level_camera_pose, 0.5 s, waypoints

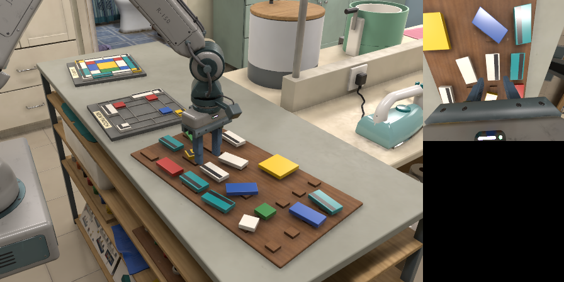R -10 505 800, 0 100 0, -73 0 -69, 43. Base. Camera 561, 0 51 86, 100 0 0
R497626450500600500427500431043 B500500500

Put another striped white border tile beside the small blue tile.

R499626448500600500425500434043
